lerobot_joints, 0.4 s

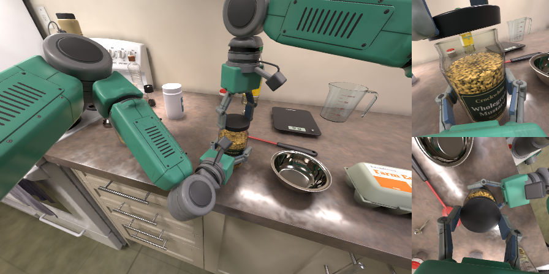R joints 112 0 92 73 -70 -98 -150, 478 56 1058, 0 0 -100, -70 71 0, 72. L joints 109 16 54 135 3 97 126, 490 54 967, 97 -23 -9, -23 -97 0, 81. Torso joints 234. Base. Head 17 36. Camera 128 27 1254, 77 24 -59, 30 -96 0
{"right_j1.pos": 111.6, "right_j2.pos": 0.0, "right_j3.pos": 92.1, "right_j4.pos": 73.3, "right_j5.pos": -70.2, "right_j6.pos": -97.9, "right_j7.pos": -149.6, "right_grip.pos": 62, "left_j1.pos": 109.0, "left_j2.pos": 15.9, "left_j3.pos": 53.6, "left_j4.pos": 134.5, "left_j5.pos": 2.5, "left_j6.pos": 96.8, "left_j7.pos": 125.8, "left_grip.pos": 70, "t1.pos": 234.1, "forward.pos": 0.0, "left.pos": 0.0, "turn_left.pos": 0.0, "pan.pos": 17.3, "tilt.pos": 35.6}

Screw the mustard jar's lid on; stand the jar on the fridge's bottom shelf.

{"right_j1.pos": 111.1, "right_j2.pos": 0.2, "right_j3.pos": 91.5, "right_j4.pos": 74.2, "right_j5.pos": -70.4, "right_j6.pos": -97.0, "right_j7.pos": -149.2, "right_grip.pos": 54, "left_j1.pos": 109.1, "left_j2.pos": 15.9, "left_j3.pos": 53.5, "left_j4.pos": 134.6, "left_j5.pos": 2.4, "left_j6.pos": 96.9, "left_j7.pos": 125.7, "left_grip.pos": 61, "t1.pos": 234.1, "forward.pos": 0.0, "left.pos": 0.0, "turn_left.pos": 0.0, "pan.pos": 17.4, "tilt.pos": 35.4}
